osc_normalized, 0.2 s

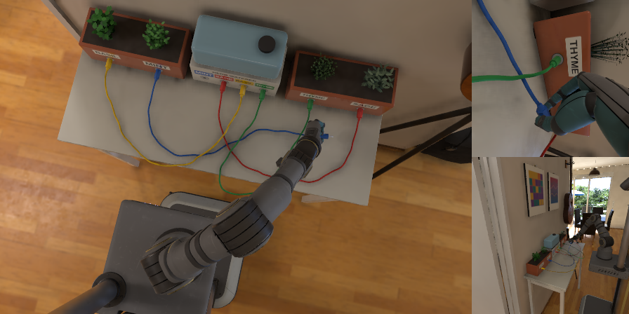R 477 -322 52, 11 -55 -83, 99 14 4, 5, tips 13 26 104, 13 50 106, 5 37 60. Base. Camera 210 -103 1138, 14 1 -99, 21 -98 2

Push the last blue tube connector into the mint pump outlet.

[-0.037, 0.149, 0.080, -0.008, -0.127, 0.160, 1.00, 0.000, 0.000, 0.000, 0.000, 0.000, 0.000, 0.000, 0.001, -0.010, 0.000, 0.000, 0.000]
